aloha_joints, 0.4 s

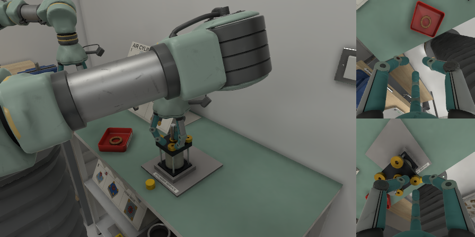R joints 102 30 -111 105 -109 87 30, 480 -129 151, -1 0 -100, -96 -29 1, 33, tips 0 -24 147, 21 12 146, -21 13 146. L joints 100 56 -94 122 -118 111 -60, 411 259 219, -1 0 -100, 0 -100 0, 34, tips 0 25 146, 21 -13 147, -22 -13 147. Torso joints 385. Base. Camera 81 -571 566, 60 63 -50, 71 -70 -3
[1.752, 0.972, -1.638, 2.129, -2.063, 1.931, -1.043, 0.24, 0.000, 0.025, 0.146, 0.021, -0.013, 0.147, -0.022, -0.013, 0.147, 1.781, 0.519, -1.941, 1.829, -1.894, 1.513, 0.521, 0.23, 0.000, -0.024, 0.147, 0.021, 0.012, 0.146, -0.021, 0.013, 0.146, 0.385, 0.000, 0.000, 0.000]

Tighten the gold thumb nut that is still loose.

[1.752, 0.972, -1.638, 2.130, -2.063, 1.931, -1.043, 0.24, 0.000, 0.025, 0.147, 0.022, -0.013, 0.147, -0.022, -0.013, 0.147, 1.747, 0.518, -1.949, 1.827, -1.920, 1.487, 0.542, 0.23, 0.000, -0.023, 0.147, 0.021, 0.012, 0.146, -0.021, 0.013, 0.146, 0.385, 0.000, 0.000, 0.000]
